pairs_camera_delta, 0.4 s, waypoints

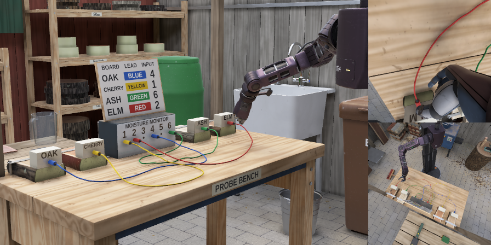R 243 -28 2147, -5 22 97, -31 92 -22, 27, tips 13 12 105, 13 67 105, 6 37 62, -8 34 55, -18 33 50. Base. Camera 478, 0 -98 -19

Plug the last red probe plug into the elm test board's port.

position x=+47 y=-42 z=-49 rotation rx=+0.3 ry=+0.1 rz=+0.3 grip=+6 thumb thumb_x=+0 thumb_y=-4 thumb_z=+0 index index_x=+0 index_y=+4 index_z=+0 middle middle_x=+0 middle_y=+0 middle_z=-1 ring ring_x=+0 ring_y=+0 ring_z=+0 little little_x=+0 little_y=+0 little_z=+0 | base forward=+0 left=+0 turn_left=+0.0
